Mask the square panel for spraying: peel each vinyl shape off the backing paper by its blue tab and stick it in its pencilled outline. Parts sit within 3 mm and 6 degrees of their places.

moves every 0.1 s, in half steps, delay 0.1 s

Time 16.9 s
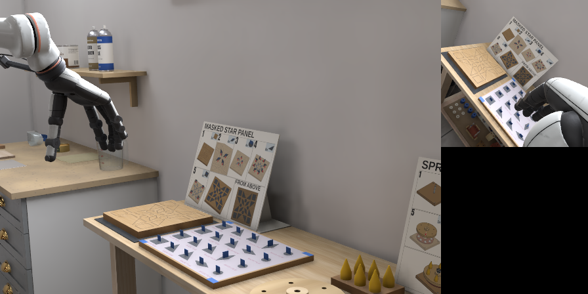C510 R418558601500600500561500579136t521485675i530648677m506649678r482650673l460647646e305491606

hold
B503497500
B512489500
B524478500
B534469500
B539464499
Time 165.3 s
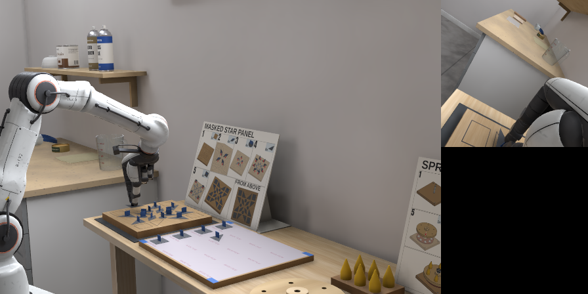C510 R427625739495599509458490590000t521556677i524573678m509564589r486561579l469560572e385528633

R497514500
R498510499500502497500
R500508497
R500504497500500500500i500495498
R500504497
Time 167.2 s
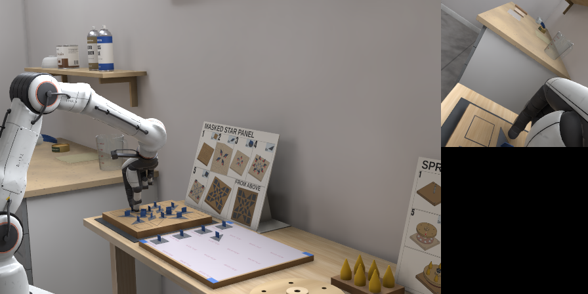C510 R427629739496600507459492591007t521545676i522587678m509560599r486557589l469556580e385528634

R504472493500508500500t500502500i500498500m500501503r500500503l501500502
R510462488500516500500l501500502
R522464474501524498500m499501502r500500502l501500502
R534476461500528500500m499501502l500499501
R545486451502532501500l500499501
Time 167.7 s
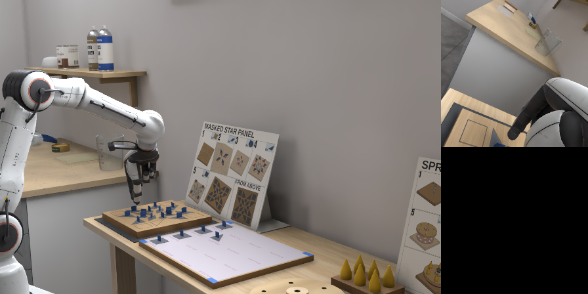C510 R430622736498600507469492595002t522549676i522585678m509561604r486557593l470557583e381525629

R550494448502532501500
R551498444500532500500
R553500445498532499500
R551500447498532499500
R550500448500530497500
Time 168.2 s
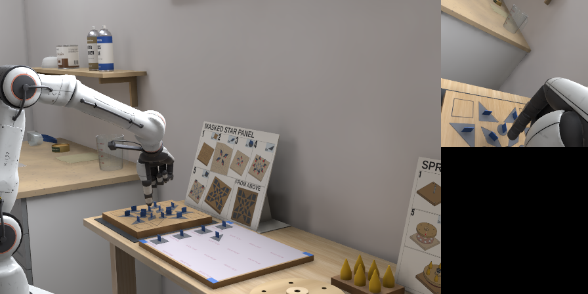C510 R443620723499600509500491600003t522549676i522584678m509562605r486557594l469556584e376522620

R551498447500532497500
R550498445498532499500
R550498445498532499500
R551500447498532499500
R551500447500532497500
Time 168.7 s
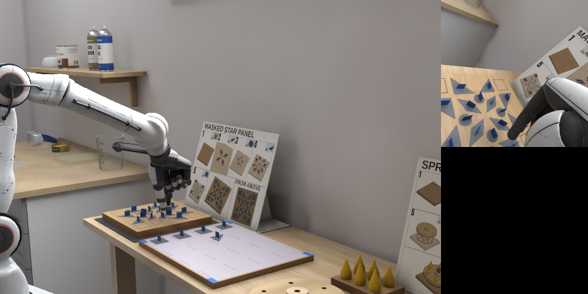C510 R457620708501600509529491595003t522549676i522584678m509562605r486557594l469556584e372521614

R551500447500530497500
R551498447498532499500
R551498447498532499500
R551500447500532497500
R551500447500532497500
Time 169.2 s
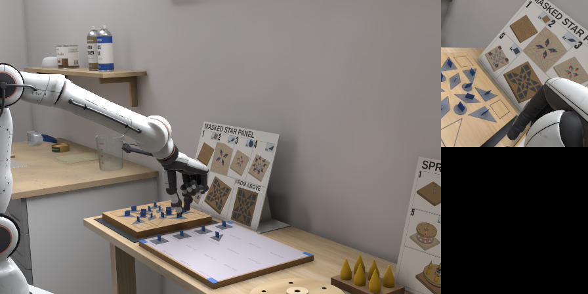C510 R472620694504600509557490582003t522549676i522584678m509562605r486557594l469556584e370521611

R553500448498532499500
R553504448498532499500
R553512448498532499500
R549518450497532497500
R545520454497530497500
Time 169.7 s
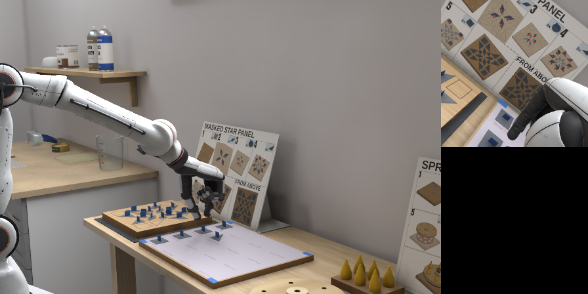C510 R486622679506599508579490561003t522549676i522584678m509562605r486557594l469556584e372521611

R538522462500526497500
R525518474500518497500
R513512485497510497500
R507504492
hold
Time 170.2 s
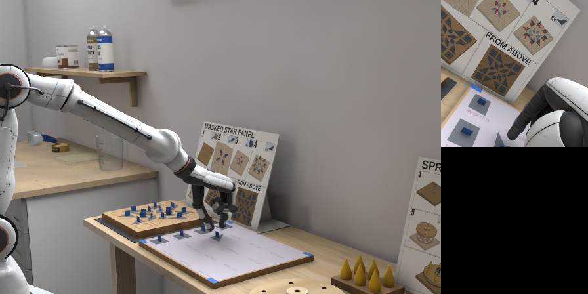C510 R494626671508599507589489544003t521549676i522584678m509562605r486557594l469556584e375521612

hold
hold
hold
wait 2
R497500500
hold
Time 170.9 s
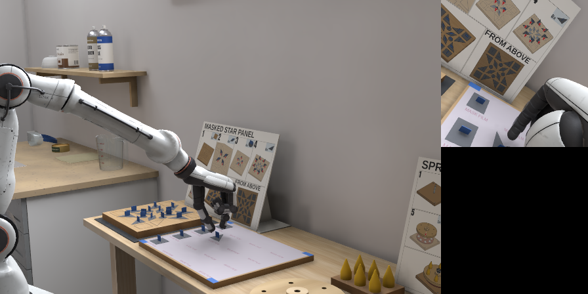C510 R495627670509599506589489544003t521549676i522584678m509562605r486557594l469556584e375521612

hold
hold
R500510500500502500500t500504500i501495500
R500518500
R499520502t500504500i501495500
R499512502501500498500t500504500i500495500
